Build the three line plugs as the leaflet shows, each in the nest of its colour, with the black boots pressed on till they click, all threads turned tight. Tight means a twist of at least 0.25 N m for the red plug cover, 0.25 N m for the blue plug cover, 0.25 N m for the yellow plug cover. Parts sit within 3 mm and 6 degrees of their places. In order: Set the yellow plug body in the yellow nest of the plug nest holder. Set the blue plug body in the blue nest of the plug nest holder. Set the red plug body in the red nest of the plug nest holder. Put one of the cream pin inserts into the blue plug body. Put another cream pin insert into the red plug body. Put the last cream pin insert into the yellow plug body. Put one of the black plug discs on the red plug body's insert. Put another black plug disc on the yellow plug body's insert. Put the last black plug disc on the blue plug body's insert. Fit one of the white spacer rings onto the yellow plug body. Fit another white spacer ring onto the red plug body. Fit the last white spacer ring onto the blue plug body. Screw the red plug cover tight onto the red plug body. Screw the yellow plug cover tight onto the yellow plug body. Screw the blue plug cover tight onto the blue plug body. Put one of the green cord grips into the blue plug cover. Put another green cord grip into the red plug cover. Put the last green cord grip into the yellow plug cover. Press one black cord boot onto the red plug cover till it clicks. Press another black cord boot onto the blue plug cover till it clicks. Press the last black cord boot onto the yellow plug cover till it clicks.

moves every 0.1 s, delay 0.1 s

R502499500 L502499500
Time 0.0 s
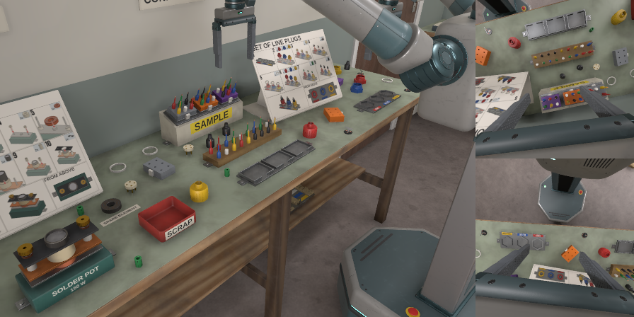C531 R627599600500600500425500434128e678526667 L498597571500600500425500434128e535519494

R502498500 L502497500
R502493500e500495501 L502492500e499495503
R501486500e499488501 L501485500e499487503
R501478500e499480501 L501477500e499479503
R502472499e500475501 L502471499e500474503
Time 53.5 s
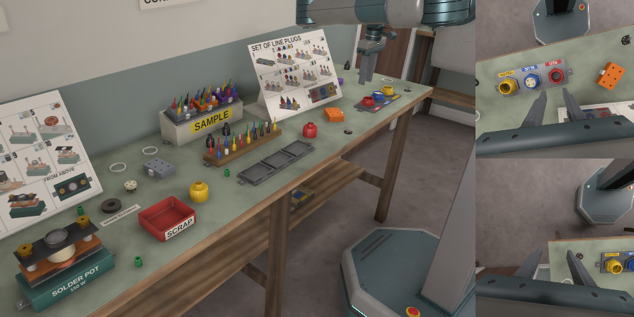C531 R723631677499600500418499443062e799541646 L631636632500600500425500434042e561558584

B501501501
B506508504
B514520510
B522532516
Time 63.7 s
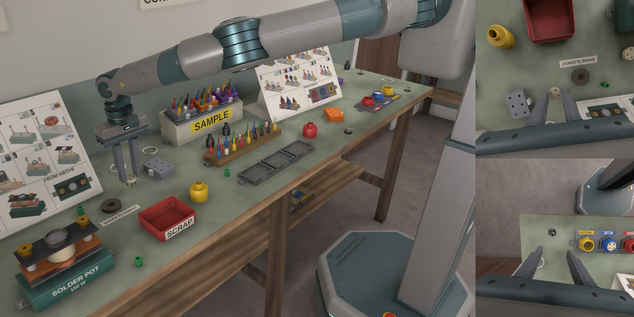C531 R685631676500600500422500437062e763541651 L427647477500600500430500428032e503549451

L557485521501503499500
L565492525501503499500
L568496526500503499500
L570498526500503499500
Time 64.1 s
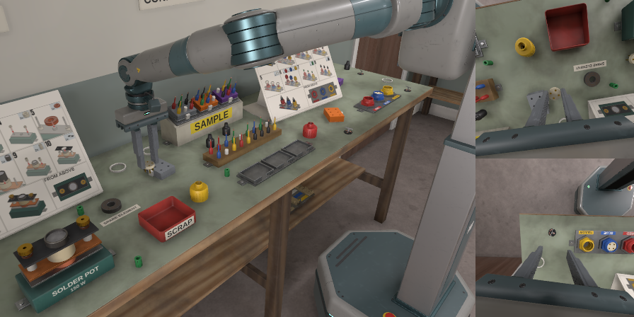C531 R685631675500600500422500437062e763541651 L442640482499600500428499430032e509544438

L571498526500504499500
L571498526501504499500
L571498526501504499500
L571499526501503499500
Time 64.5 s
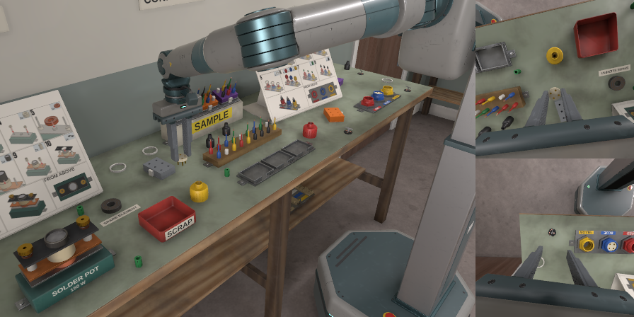C531 R685631676500600500422500437062e763541651 L464640491499600500426499433032e515542429

L570499527500503499500
L569499529500503499500
L568499532500504499500
Re499500502 L566499535e490502513
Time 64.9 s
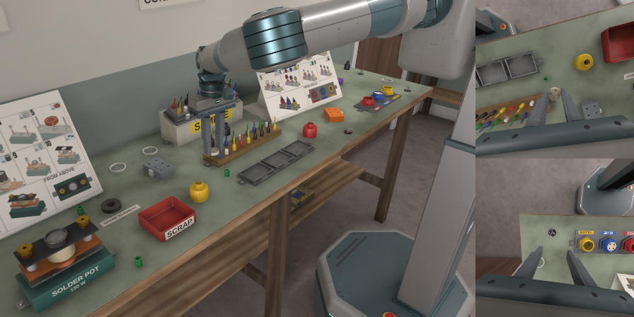C531 R685631676500600500422500437062e763541651 L486639499499600500423499436032e517541426

L563499538501504499500
L561498541
L559498544500504499500
L557498546500503499500e472512546
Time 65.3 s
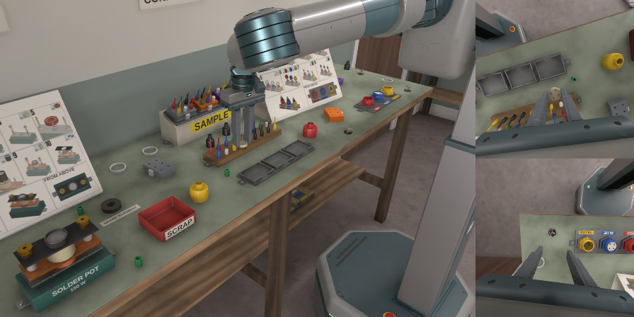C531 R685631676500600500422500437062e763541651 L507639511499600500421499439032e513543431

L555498548500504499500e470513556
L555498548e471515562
L555498548501504499500e474517569
L556498548e477519575
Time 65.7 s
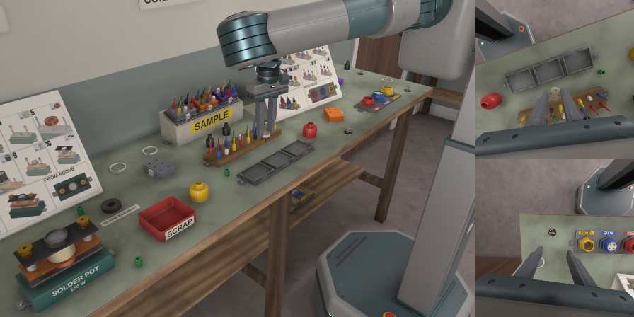C531 R685631676500600500422500437062e763541651 L525639527500600500419499442032e504547448

L556498548501504500500e479518581
L556498548
L556499548500504500500
L555499548
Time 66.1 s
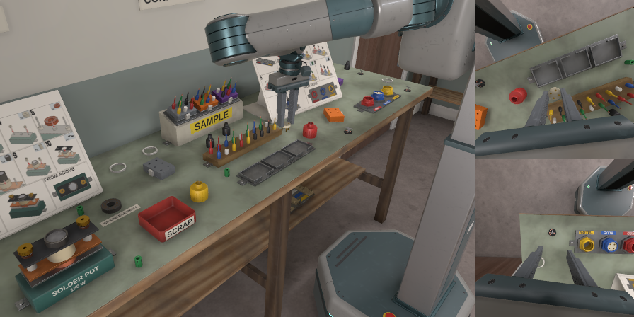C531 R685631676500600500422500437062e764541651 L540638540500600500417500445032e497553473

L555499548500504499500
L555498548501504499500e510517591
L555498548
L555498547501503500500
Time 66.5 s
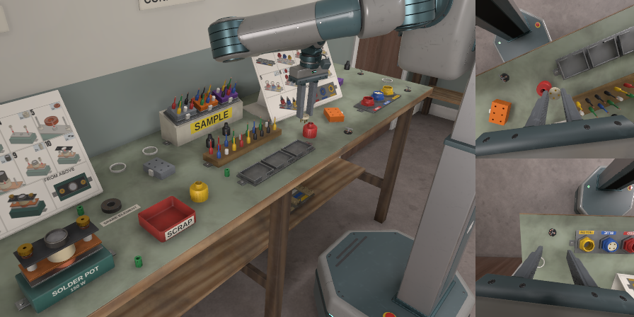C531 R685631676500600500422500437062e764541651 L560638558500600500414500448032e497560503

L555498547500503500500
L555498547500504500500
L555498548
L555498548501504499500e541508572
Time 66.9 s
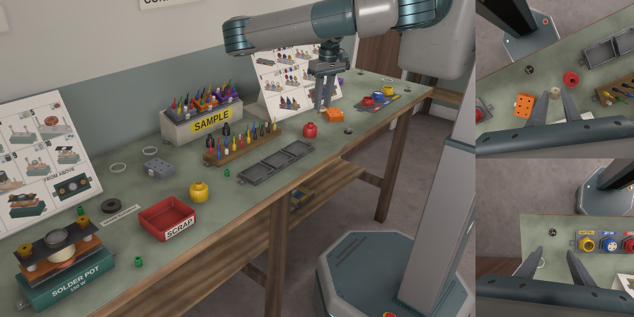C531 R685631676500600500422500437062e764541651 L576638572500600499413499451032e505565532

L556498547e544505568
L555498547501504500500
L555498547501504500500
L555498548
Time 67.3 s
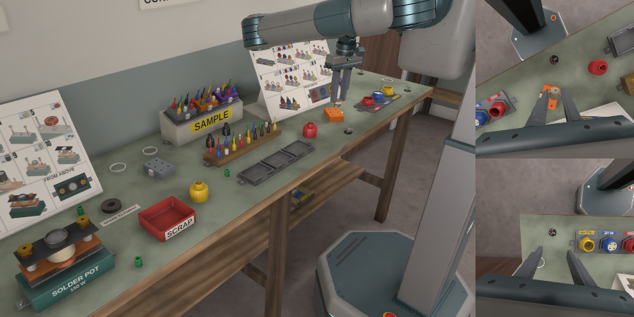C531 R685631676500600500422500437062e764541651 L596637590500600499411499455032e519567555

L555498548501503499500
L555498548501503499500
L555498547501504500500
L554498546501504500500
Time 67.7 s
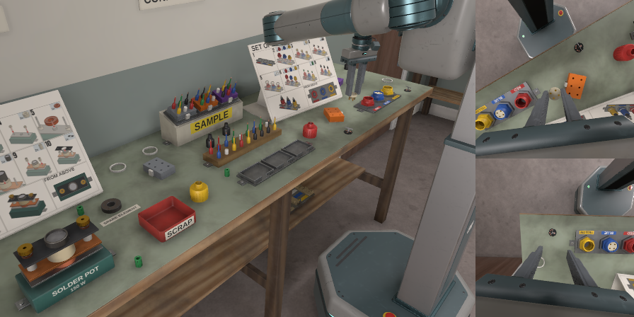C531 R685631676500600500422500437062e764541651 L611637604500600499409499458032e536569572

L550500543
L543502538501503499500e548499527
L530507526e533500517
L517510514
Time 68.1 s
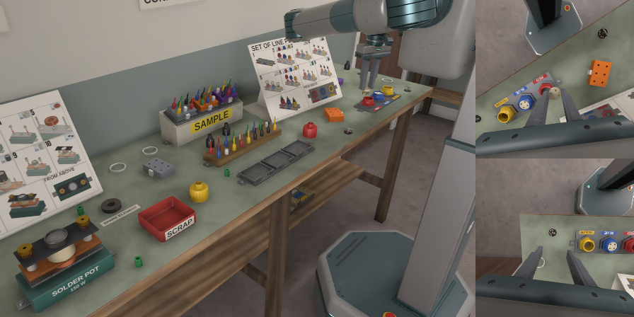C531 R685631676500600500422500437062e764541651 L630637620500600499408499461032e554569584

L507509505502500500500
hold
hold
hold
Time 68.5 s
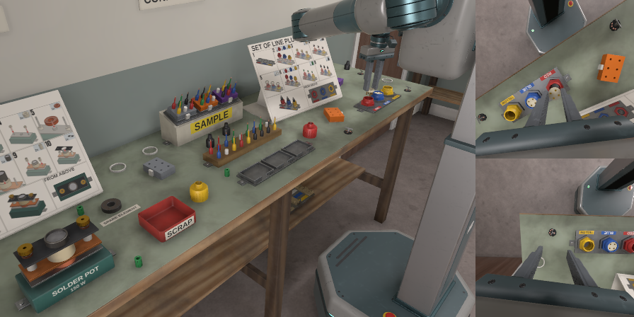C531 R685631676500600500422500437062e763541651 L635640624500600500407500462032e558569586

hold
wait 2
L499499498
hold
L499499498
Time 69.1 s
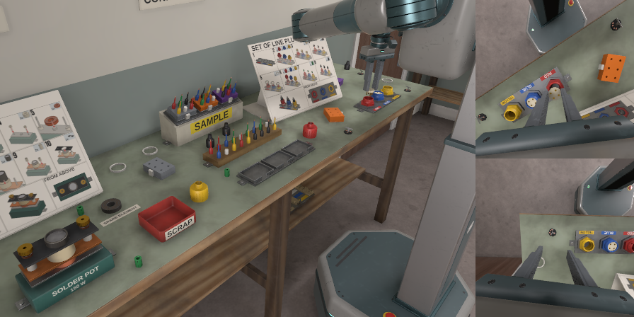C531 R685631676500600500422500437062e764541651 L635640624500600500407500462032e558569586

hold
hold
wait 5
L500505498
L500511498
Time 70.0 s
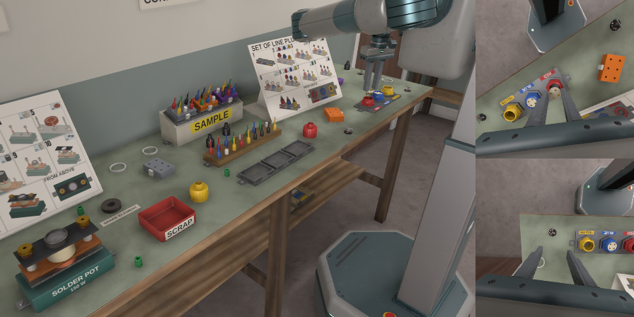C531 R685631676500600500422500437062e764541651 L634640624500600500407500462032e558569586

L500517498
L500519499
L500518498
L500514499
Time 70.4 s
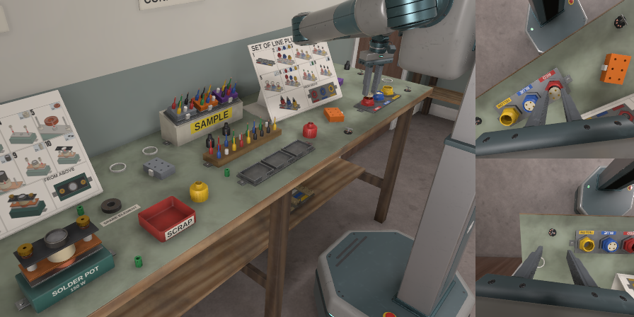C531 R685631676500600500422500437062e764541651 L634646624500600500407500462032e559572585

L500508499500500500500
L500504499
hold
hold
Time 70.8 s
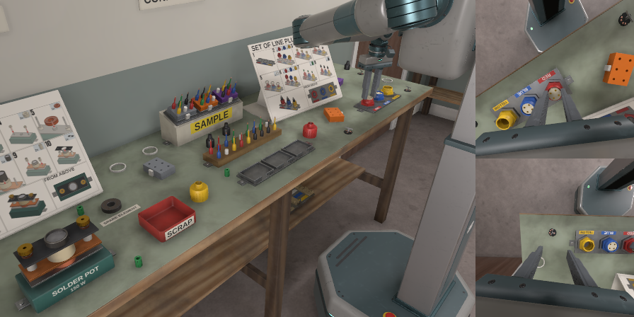C531 R685631676500600500422500437062e764541651 L634649624500600500407500462032e559574584

hold
L500500498500500500510
L500500498500500500509
hold
L500499499
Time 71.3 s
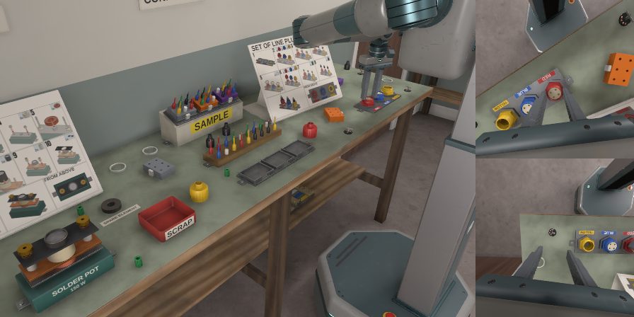C531 R685631676500600500422500437062e763541651 L635649624500600500407500462042e559574584

L500495499
L500489499
L493483496500497500500
L480479491500491500500
